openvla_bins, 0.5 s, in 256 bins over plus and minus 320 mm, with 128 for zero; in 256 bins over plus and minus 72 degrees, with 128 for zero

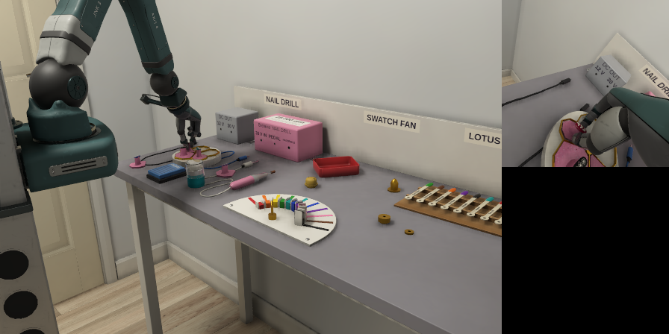R -188 -69 1488, -3 94 34, 57 -26 78, 1, tips 16 35 124, 16 58 125, 6 44 67. Base. Camera 1273, -5 -94 -34

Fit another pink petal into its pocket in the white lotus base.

128 128 128 128 128 128 22 128 126 128 128 130 128 128 128 129 128 128 128
